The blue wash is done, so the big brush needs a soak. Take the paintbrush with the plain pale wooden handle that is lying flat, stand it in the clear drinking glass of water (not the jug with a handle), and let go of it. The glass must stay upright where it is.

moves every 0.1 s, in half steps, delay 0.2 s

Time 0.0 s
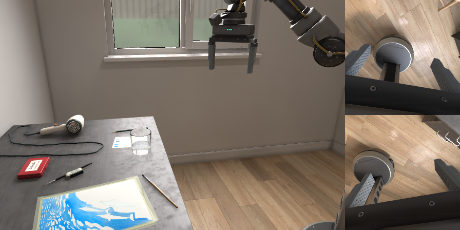C520 R543534441500600501417500556110e571457497 L626533344500600500417500556110e693451365

hold
R500504500 L500504500
R500514500e500514500 L500514500e500514500
R500528500e500528500 L500528500e500530500
R500542500e500544500 L500544500e500544500
R500552500e498550502 L500554500e500548498
R500558500e496554502 L502558500e498550496
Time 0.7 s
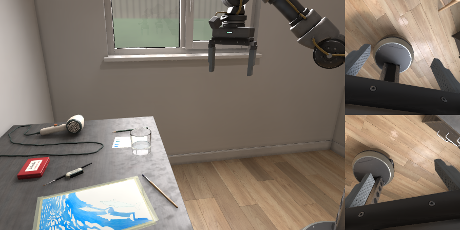C520 R543536441500600501417500556110e571459497 L626535344500600500417500556110e693454365

R502552500e498550502 L502552500e500548498
R502546500e500546500 L500546500e500546500
R502544500e500544500 L500544500e500546500
R500544500e500544500 L500544500e500546500
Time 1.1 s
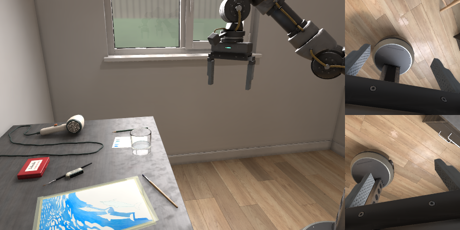C520 R542548441500600501417500556110e570469497 L626546344500600500417500556110e692463364

R500546500e500546500 L500544500e500546500
R500546500e500546500 L500546500e500546500
R500544500e500546500 L500544500e500546500
R500544500e500546500 L502544500e500546500
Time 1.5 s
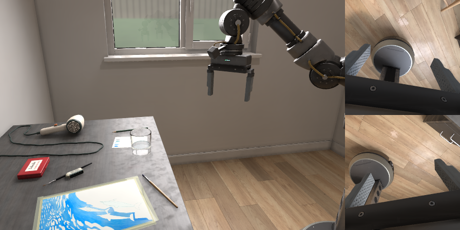C520 R543556441500600501417500556110e570478497 L626555344500600500417500556110e692472364

R500544500e500546500 L502544500e500546500
R502542500e502544500 L502542500e502544502
R502532500e506538499 L500532500e501540506
L500516500e501524506
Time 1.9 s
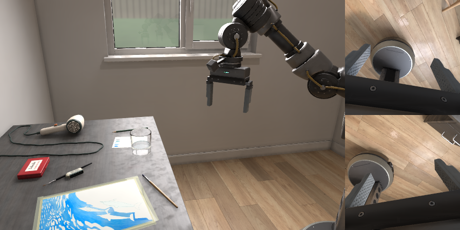C520 R542565441500600501417500556110e570487497 L626564344500600500417500556110e692481364

R500504500
hold
hold
hold
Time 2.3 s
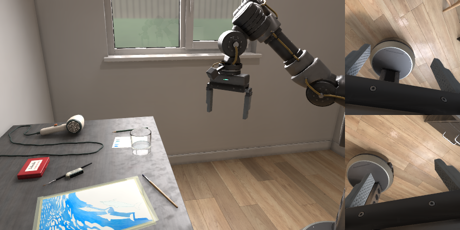C520 R543569441500600501417500556110e571492497 L626568344500600500417500556110e693486365

hold
R487506488500500500460
R471512474500496500460
R451522456500490502460
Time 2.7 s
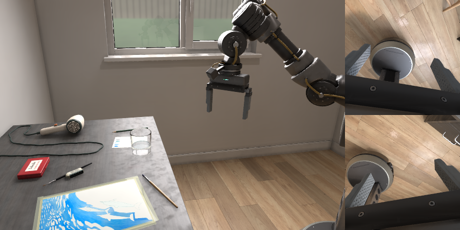C520 R543569441500600501417500556110e571492497 L626568344500600500417500556110e693486365

R436528444498482502460
R427534437498470504460
R423536433495458506460
R427538435495452507467e470532428
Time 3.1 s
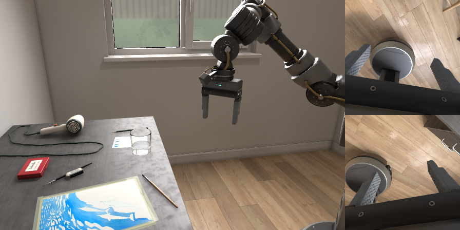C520 R535573434500600500414500551079e568493488 L626568344500600500417500556110e693486365

R430540440493450507500e469538438
R436540444493448505500e472538442
R440542447493448505500
R447540452493448505500
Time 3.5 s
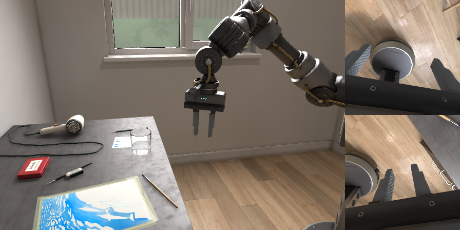C520 R522579423498600498404498528032e562498473 L626568344500600500417500556110e693486365

R453542454493448505500
R456542459494448503500
R460544463492448501500
R463544468492448501500
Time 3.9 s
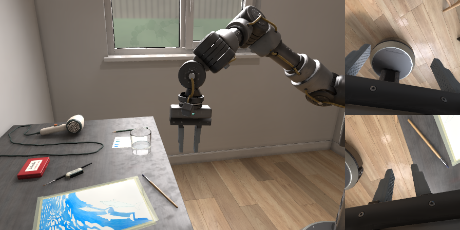C520 R510588412497600492401496490032e558504462 L626568344500600500417500556110e693486365

R469548472492450501500
R473552473492454501500
R477558475494460501500
R482560482496474502500
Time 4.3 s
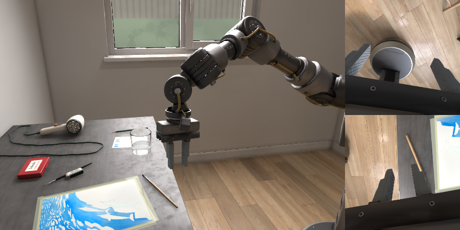C520 R502597406500599487410495457032e555512454 L626568344500600500417500556110e693486365

R487556488
R493544493
R496530496
R500516498
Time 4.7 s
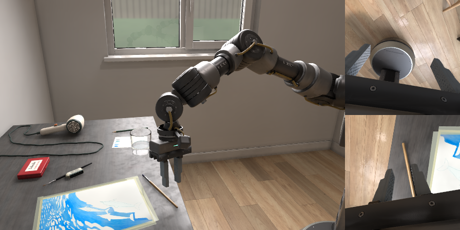C520 R499608402503599485420493441032e552521450 L626568344500600500417500556110e693486365

hold
hold
R500498502
hold
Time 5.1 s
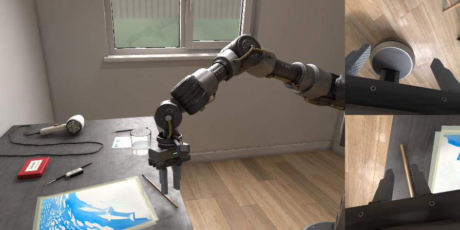C520 R498613401503599485420493441032e551524449 L626568344500600500417500556110e693486365

hold
R500500500
R496502498
R493502495
R491504493
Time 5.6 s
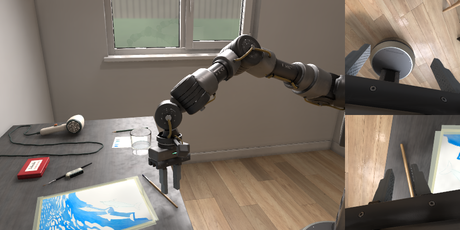C520 R498613402503599485420493441032e551524449 L626568344500600500417500556110e693486365

R493504493
R496508496
R498510498500502500500
R500512500
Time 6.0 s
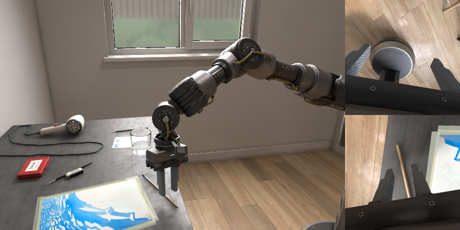C520 R497613400503599485420493441032e551526447 L626568344500600500417500556110e693486365

R500512500
R500512500
R500512500
R500512500
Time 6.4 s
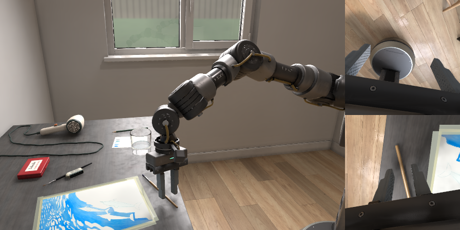C520 R496616400503599485419493442032e551527447 L626568344500600500417500556110e693486365

R500514500
R500512500
R500512500
R500500500
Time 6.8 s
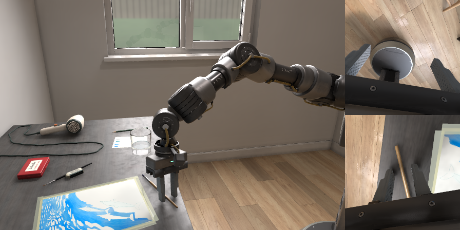C520 R496618400503599485419493442032e550529447 L626568344500600500417500556110e693486365

hold
hold
hold
hold
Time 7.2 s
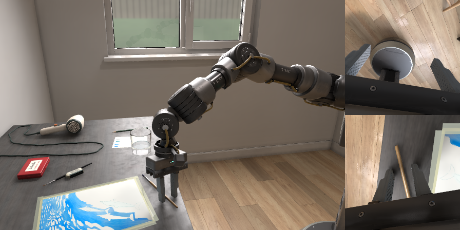C520 R496618400503599485419493442032e550529447 L626568344500600500417500556110e693486365

hold
hold
R500502500500500500468
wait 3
R500500498
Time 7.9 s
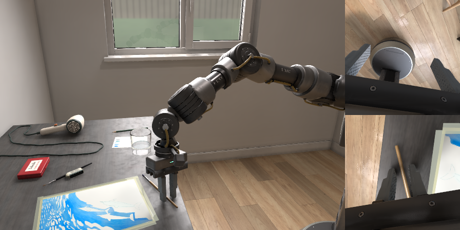C520 R497619400503599485419493442017e550529447 L626568344500600500417500556110e693486365

hold
R500498498
R500488500
R500474500
R502448500
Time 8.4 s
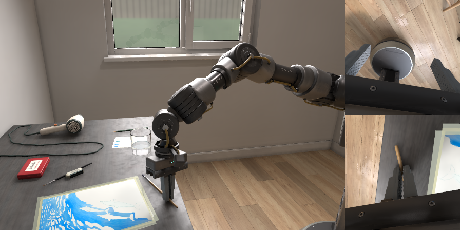C520 R496618400503599485419493442005e550529446 L626568344500600500417500556110e693486365

R502428500
R502418500
R500424500
R500452500
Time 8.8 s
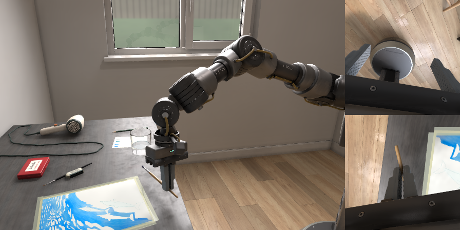C520 R496610400503599485419493442005e552524447 L626568344500600500417500556110e693486365

R500480500
hold
hold
R497480508498502500500
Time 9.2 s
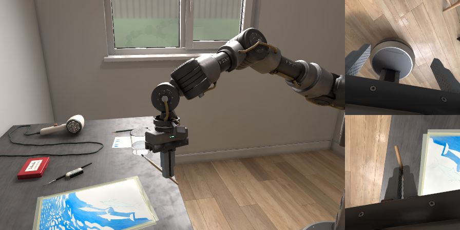C520 R497600400503599485419493442005e554519446 L626568344500600500417500556110e693486365

R492458515494504497500
R485436522485512490500
R483428528476518483500
R480430530466526480500
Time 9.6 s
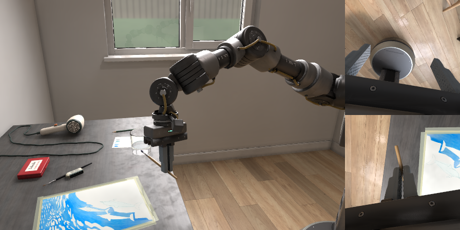C520 R496595402503598482418493443005e554518448 L626568344500600500417500556110e693486365

R481438528462532480500
R479444528460536481500
R477448526462538483500
R475452527461540487500
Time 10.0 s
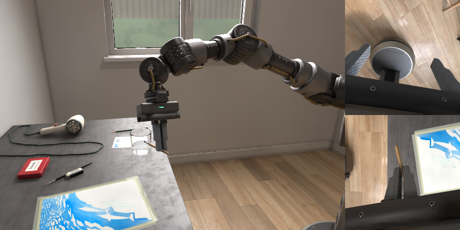C520 R492582407510591460408493461005e552517461 L626568344500600500417500556110e693486365

R474456529461540491500
R472456533460540493500
R470458535460540495500
R468462535460538499500
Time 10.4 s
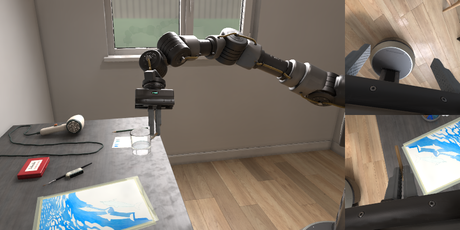C520 R487573413503577436401494488005e549520481 L626568344500600500417500556110e693486365

R466466536460538501500
R465466538459538503500
R465468542459540505500
R462470546465542510500
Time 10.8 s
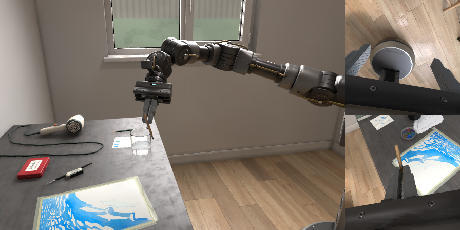C520 R480566420484558420401495516005e550530503 L626568344500600500417500556110e693486365

R460474552471546511500
R455476557481550508500
R454482563489554505500
R454484567496556502500
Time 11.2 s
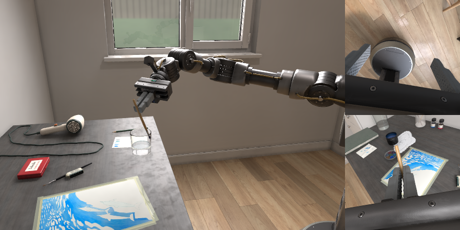C520 R473560429457537418411496545005e553548519 L626568344500600500417500556110e693486365

R454488569498556500500
R454492571500558500500
R456494569502556500500
R455498573502552500500
